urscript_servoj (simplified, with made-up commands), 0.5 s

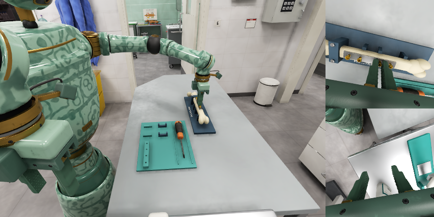R joints 122 67 -98 116 -118 123 -96, 410 -322 1101, 0 -1 -100, 98 21 0, 51. L joints 92 39 -93 66 119 -99 77, 593 307 923, 0 -1 -100, 32 -95 0, 8. Torso joints 320. Base. Camera 634 -413 1345, -26 80 -54, 95 29 -3
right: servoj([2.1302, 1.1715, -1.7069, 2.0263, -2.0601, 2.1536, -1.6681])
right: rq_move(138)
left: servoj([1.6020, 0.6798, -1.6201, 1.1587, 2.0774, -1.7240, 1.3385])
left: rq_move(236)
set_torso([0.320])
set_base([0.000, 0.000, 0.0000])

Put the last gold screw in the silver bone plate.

left: servoj([1.6013, 0.6795, -1.6202, 1.1570, 2.0778, -1.7246, 1.3375])
left: rq_move(201)
set_base([0.000, 0.000, 0.0002])
